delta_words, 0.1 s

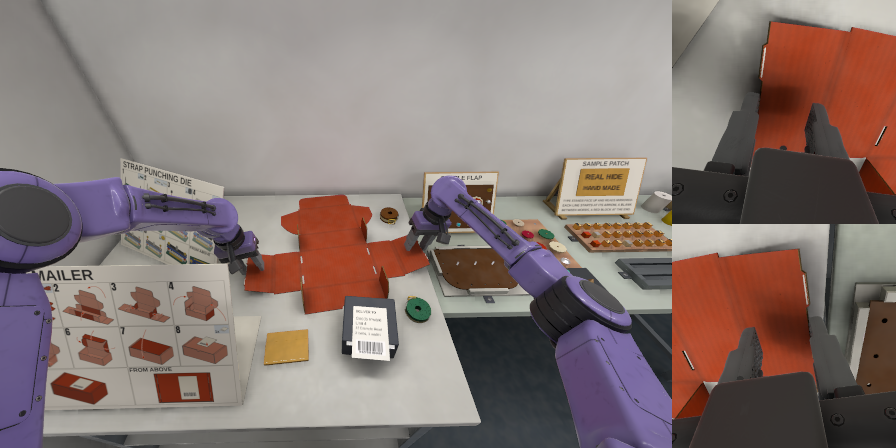R 245 575 537, -17 98 6, 97 16 16, 42. L -237 576 454, 14 98 13, 97 -16 16, 41. Base. Head -2 42. Camera 620, 0 67 74, 100 0 0

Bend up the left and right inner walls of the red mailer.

R left 16 up 18 near 2 tipnear 1 tipleft 8 close 2 L right 15 up 18 away 3 tipaway 1 tipright 8 close 2 B500500500
